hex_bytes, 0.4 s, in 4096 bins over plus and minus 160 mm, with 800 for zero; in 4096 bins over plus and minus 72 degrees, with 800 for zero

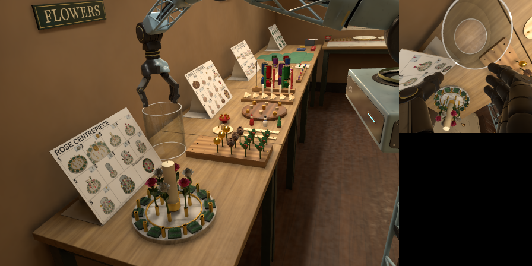R -201 403 1267, 2 100 -4, 93 -1 37, 96, tips 0 -62 176, 30 58 178, 0 58 178, -30 58 178. Camera 692, -3 41 91, 100 7 0

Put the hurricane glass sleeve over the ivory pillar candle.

B8091488F8008378685F6800800800800800800800800800800800800
